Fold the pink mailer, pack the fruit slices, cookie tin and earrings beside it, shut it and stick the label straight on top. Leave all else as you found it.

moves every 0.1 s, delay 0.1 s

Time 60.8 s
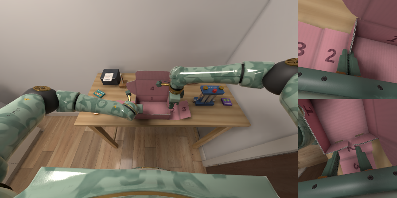C553 R532626334498600501517500598039e592544300 L480642341502579561600500497002e412568300 E502553

R521498497500537505500
R521498497500537505500
R522497496500537505500
R522498497500537505500
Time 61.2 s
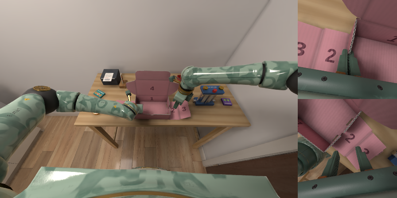C553 R541624333492600504563503577039e601541295 L480642341502579561600500497002e412568300 E502553

R522498497500537505500
R522498498500537505500
R524500498500536506500
R526503499500533506461
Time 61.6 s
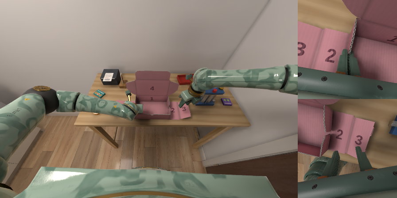C553 R550623332488599509593508535039e611540288 L480642341502579561600500497002e412568300 E502553

R531513501500524506500e519504481
R534521503500514506500
R531522504500506505500
R523517503500502504500
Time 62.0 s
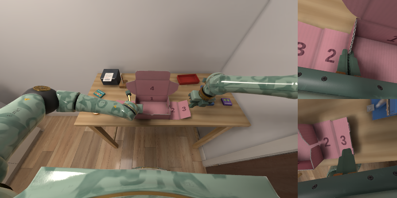C553 R562628332483598514598517499000e619542280 L480642341502579561600500497002e412568300 E502553

R512510502
hold
hold
hold
